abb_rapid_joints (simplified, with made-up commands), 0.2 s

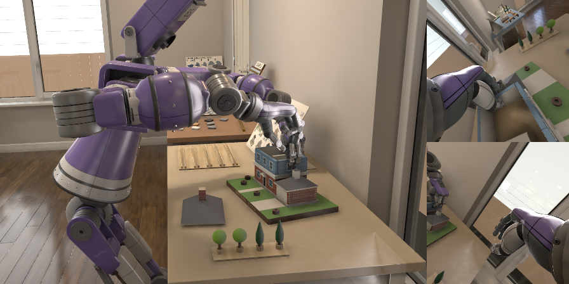R joints 102 111 -75 118 116 -34 -23, 419 -408 316, 40 15 -91, 85 31 42, 18, tips 15 30 125, 24 63 125, 6 63 125, -10 41 66. L joints 109 28 -100 82 107 -42 -31, 548 -6 132, 4 -3 -100, -24 97 -3, 8, tips 15 -36 124, 23 -59 125, 6 -59 125, -10 -43 56. Torso joints 463. Base. Camera 150 -1354 592, 10 96 -27, 99 -11 -2
T_ROB_R: MoveAbsJ [102.3,111.3,-74.5,118.3,116.2,-34.0,-22.7], v10, fine, tool0;
T_ROB_R: g_MoveTo 18.5;
T_ROB_R: Set_thumb [15.4,29.7,124.5];
T_ROB_R: Set_index [23.9,63.1,125.0];
T_ROB_R: Set_middle [6.0,63.3,125.0];
T_ROB_R: Set_ring [-10.0,40.5,65.8];
T_ROB_L: MoveAbsJ [108.9,28.5,-99.7,82.4,106.5,-42.5,-31.5], v10, fine, tool0;
T_ROB_L: g_MoveTo 7.8;
T_ROB_L: Set_thumb [14.6,-36.4,124.4];
T_ROB_L: Set_index [23.4,-59.1,125.1];
T_ROB_L: Set_middle [6.4,-59.2,125.3];
T_ROB_L: Set_ring [-9.9,-42.8,55.7];
Set_torso [462.9];
Set_base [0.0,0.0,0.0];

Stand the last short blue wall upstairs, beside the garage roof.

T_ROB_R: Set_thumb [15.4,29.4,124.3];
T_ROB_R: Set_index [23.9,62.5,125.0];
T_ROB_R: Set_middle [6.0,63.2,124.9];
T_ROB_R: Set_ring [-10.0,40.5,65.9];
T_ROB_L: g_MoveTo 11.8;
T_ROB_L: Set_thumb [14.6,-34.7,124.6];
T_ROB_L: Set_index [23.4,-61.2,125.1];
T_ROB_L: Set_middle [6.4,-60.4,125.3];
T_ROB_L: Set_ring [-9.9,-42.3,56.6];
Set_base [0.0,0.1,0.0];
